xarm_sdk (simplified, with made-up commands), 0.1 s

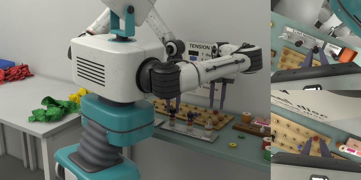R 534 -95 51, 0 0 -100, 45 -89 0, 33. L 295 -48 79, 1 0 -100, -72 70 -1, 24. Base. Camera -616 -873 585, 62 72 -33, 76 -65 0
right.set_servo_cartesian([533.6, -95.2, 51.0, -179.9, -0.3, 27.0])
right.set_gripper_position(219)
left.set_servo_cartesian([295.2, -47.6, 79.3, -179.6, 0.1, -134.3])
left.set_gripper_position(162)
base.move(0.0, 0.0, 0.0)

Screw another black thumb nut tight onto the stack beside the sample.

right.set_servo_cartesian([533.6, -95.1, 51.1, -179.9, -0.3, 26.9])
left.set_servo_cartesian([294.4, -47.2, 79.3, -179.8, 0.0, -162.5])
left.set_gripper_position(95)
base.move(-0.2, 0.0, 0.0)
